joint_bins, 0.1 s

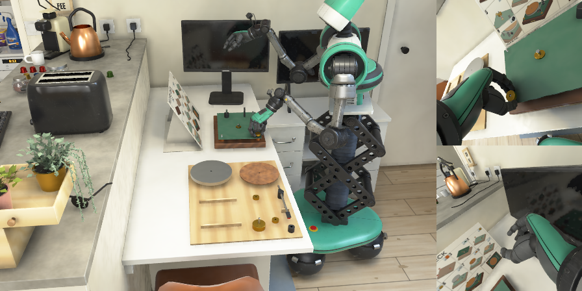R joints 41 16 -8 116 7 -91 79, 604 -199 382, 59 50 -64, 65 -76 1, 20, tips 14 23 124, 15 71 126, 7 44 74, -10 40 66, -22 39 59. L joints 3 18 -33 126 -20 -96 59, 393 135 69, 1 1 -100, -89 -46 -1, 22, tips 15 -28 125, 23 -64 126, 7 -65 125, -10 -40 66, -22 -39 59. Torso joints 265. Base. Camera 184 1952 1034, 19 -85 -49, -98 -21 -2

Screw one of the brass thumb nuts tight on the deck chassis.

128 128 128 128 128 128 128 53 128 128 128 128 128 128 128 128 128 128 128 128 128 128 128 128 128 128 128 128 128 128 12 129 118 124 127 133 126 128 133 126 128 128 127 129 127 127 128 128 128 128
